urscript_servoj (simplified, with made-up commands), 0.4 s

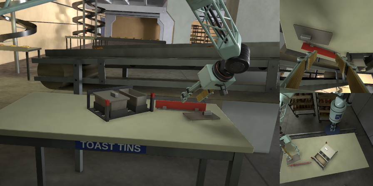R joints 58 64 68 -120 -57 62, 785 -735 109, 68 29 -68, -38 93 2, 80. Torso joints 225. Base. Camera -323 -491 423, 96 1 -27, 3 -100 6
servoj([1.0079, 1.1177, 1.1813, -2.0987, -1.0028, 1.0865])
rq_move(140)
set_torso([0.225])
set_base([0.000, 0.000, 0.0000])

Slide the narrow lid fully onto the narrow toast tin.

servoj([1.0466, 1.2231, 0.9643, -2.1037, -1.0206, 1.1988])
